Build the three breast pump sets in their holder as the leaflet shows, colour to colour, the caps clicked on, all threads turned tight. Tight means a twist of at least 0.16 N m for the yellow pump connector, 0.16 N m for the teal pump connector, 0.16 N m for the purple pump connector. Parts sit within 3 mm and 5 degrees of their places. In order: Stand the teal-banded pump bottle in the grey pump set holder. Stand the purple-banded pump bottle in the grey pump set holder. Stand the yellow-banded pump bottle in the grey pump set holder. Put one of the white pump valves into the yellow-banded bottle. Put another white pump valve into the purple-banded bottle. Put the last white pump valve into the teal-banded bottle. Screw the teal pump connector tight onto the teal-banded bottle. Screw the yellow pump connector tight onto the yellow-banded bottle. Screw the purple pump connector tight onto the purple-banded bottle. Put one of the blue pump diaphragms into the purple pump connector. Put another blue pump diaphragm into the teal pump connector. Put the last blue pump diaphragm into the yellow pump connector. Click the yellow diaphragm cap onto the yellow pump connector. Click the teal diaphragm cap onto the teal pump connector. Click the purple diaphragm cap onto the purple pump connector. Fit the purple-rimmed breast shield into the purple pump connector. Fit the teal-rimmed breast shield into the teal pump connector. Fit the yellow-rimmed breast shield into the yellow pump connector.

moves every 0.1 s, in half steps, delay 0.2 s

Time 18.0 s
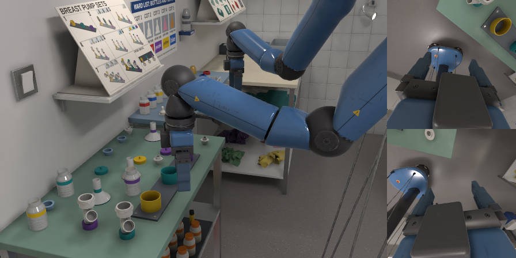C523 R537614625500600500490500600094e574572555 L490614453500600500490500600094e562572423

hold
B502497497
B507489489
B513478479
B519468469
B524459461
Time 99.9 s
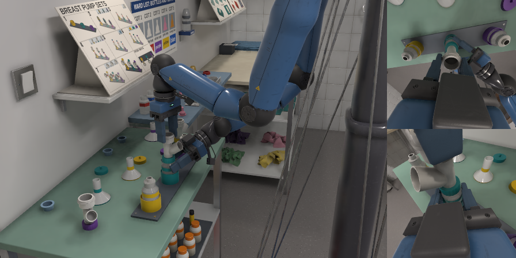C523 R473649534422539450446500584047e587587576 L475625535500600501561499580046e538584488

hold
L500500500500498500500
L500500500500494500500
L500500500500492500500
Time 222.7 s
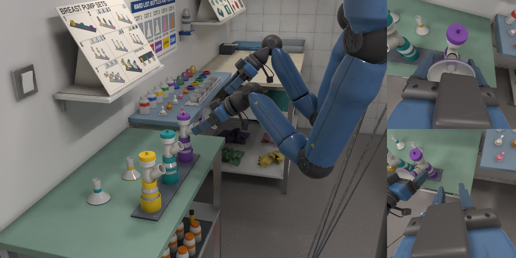C523 R527607606429571496495500600036e611625576 L499629569423558526530497595079e580622488

L498502500528480490500
L498502500528478490500
L496502501529478492500
L497504503530478489500
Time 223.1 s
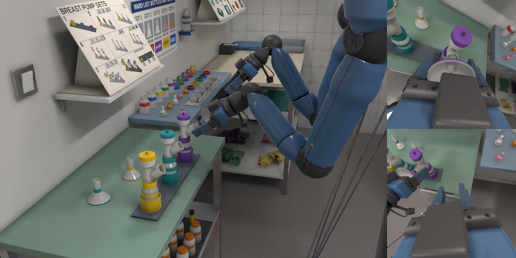C523 R527607606429571496495500600036e611625576 L498629569423559526516478596079e579622488

L497506503525484493500
L493508504508496498500
L492506502488506503500
L492504502477514507500
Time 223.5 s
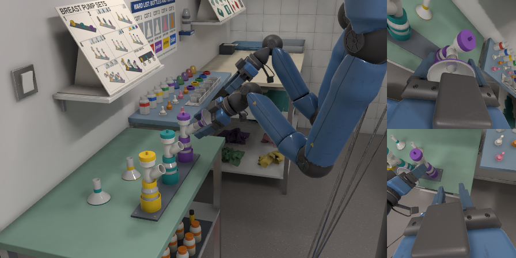C523 R527607606429571496495500600036e611625576 L498630570423559526499458591079e579622488

L494504501471518508500
L494504501469520509500
L493504504471520508500
L493504504471518508500
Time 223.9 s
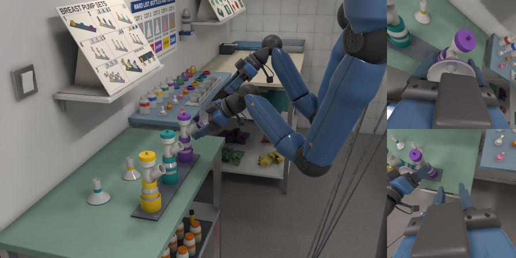C523 R527607606429571496495500600036e611625576 L496631570423559525509472596079e578622489

L494504501475516507500
L496502501483512506500
L498502500488508503500
hold
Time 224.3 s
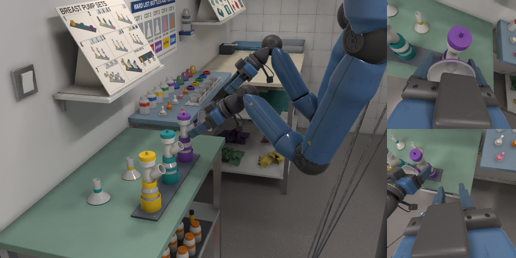C523 R527608606429571496495500600036e611625576 L495632571422559523524494597079e578621491

hold
L498502500500500500515
hold
hold
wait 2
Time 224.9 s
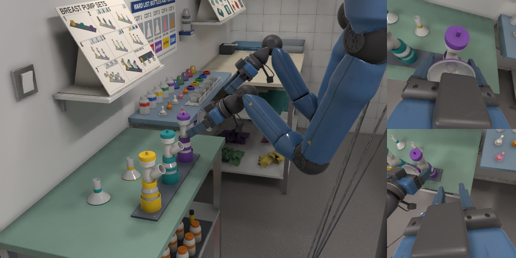C523 R527607606429571496495500600036e611625576 L494632571422559523528500596079e577621491

R500500500
hold
hold
hold
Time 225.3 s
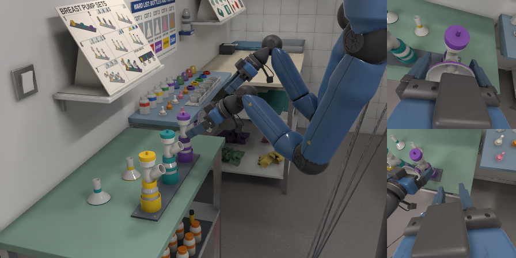C523 R527608606429571496495500600036e611625576 L494633571422559523528500596094e577621491

hold
L505474497
L511448496
L518422496
R497498497498500500540 L517406492
R482494481491496504540 L497408478499498496500
